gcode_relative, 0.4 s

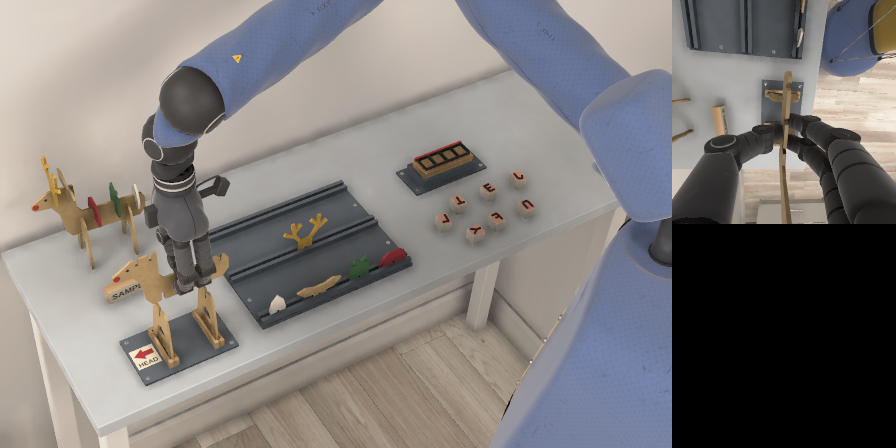R 686 175 146, -7 2 -100, -93 35 7, 0, tips 0 -11 176, 15 9 177, -15 9 178. Camera -151 1002 1416, 40 -59 -70, -79 -61 5

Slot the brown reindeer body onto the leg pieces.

G91 G1 X-1.5 Y6.7 Z-6.6
